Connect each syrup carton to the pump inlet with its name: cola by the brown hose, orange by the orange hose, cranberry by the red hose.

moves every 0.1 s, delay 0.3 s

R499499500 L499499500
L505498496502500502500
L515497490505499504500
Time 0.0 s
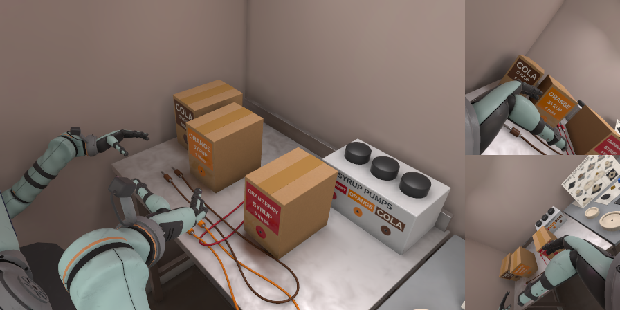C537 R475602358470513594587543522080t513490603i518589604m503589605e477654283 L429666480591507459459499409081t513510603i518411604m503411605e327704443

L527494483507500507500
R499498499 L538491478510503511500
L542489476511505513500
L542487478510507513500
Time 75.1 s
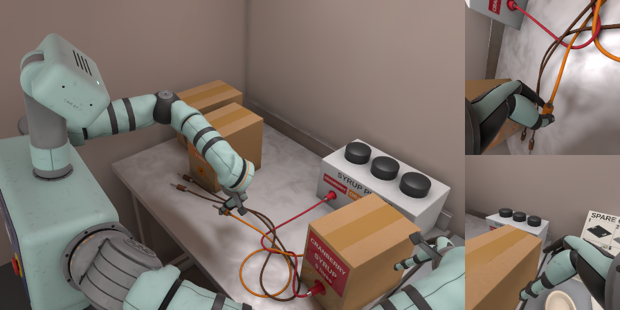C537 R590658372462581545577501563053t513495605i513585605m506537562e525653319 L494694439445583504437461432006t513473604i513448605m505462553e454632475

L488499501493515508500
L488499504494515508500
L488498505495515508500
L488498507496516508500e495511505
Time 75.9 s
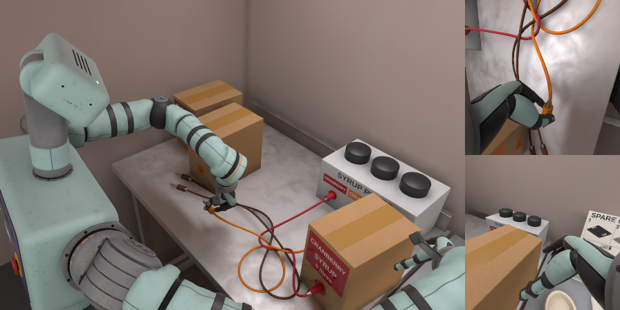C537 R590658372462581545577501563053t513495605i513585605m506537562e525653319 L484693441431569519428435475006t513473604i513448605m505462553e448640482

L488497518500518505500e490506511
L488497520500518504500e489501512
L488498521500518503500e487500514
L488498522501518501500
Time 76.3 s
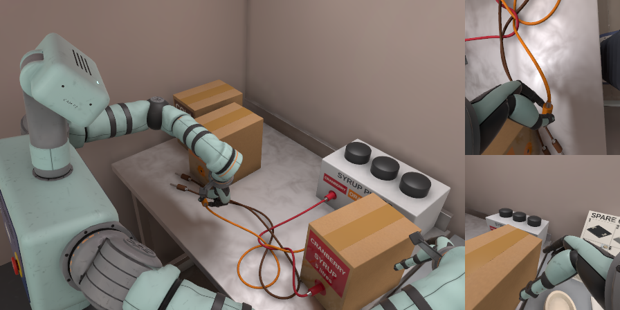C537 R590658372462581545577501563053t513495605i513585605m506537562e525653319 L480693448431563536431428495006t513473604i513448605m505462553e444643486

L487499522501518499500
L487499522501518498500e478508517
L486500522501517497500e475509517
L486501520500517495500e470517516
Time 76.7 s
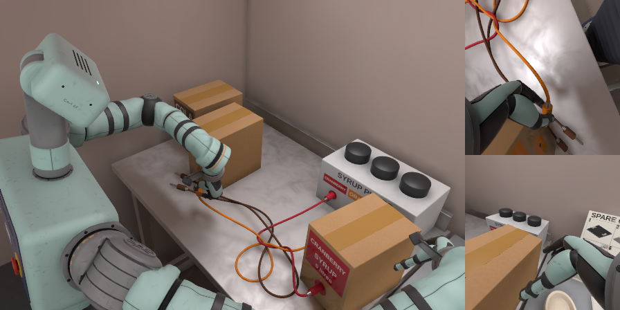C537 R590658372462581545577501563053t513495605i513585605m506537562e525653319 L476692458442561554435426514006t514473604i513448605m505462553e438644492

L486501518499517493500
L486501516498516491500
L486502515497515491500
L486503513496514490500
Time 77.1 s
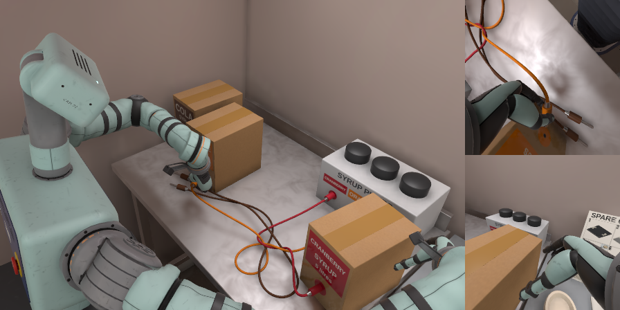C537 R590658372462581545577501563053t513495605i513585605m506537562e525653319 L471693468463564567436430532006t514473604i513448605m505462553e426649500

L487503511494513489500
L488503510493513489500
L489503508493512489500e453524495
L491502507493510491500e461519494
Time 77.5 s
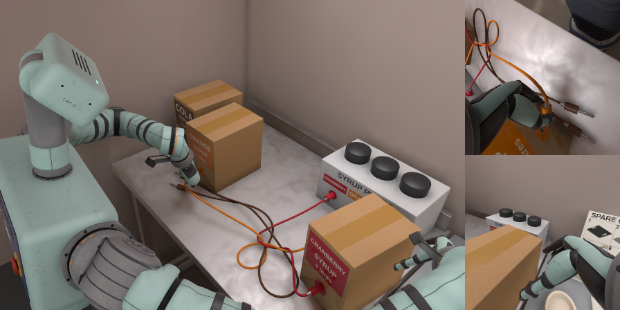C537 R590658372462581545577501563053t513495605i513585605m506537562e525653319 L466695474489572568435443550006t514473604i513448605m505462553e408662505

R497497502 L498498501500500500500 B500500500
hold
hold
hold
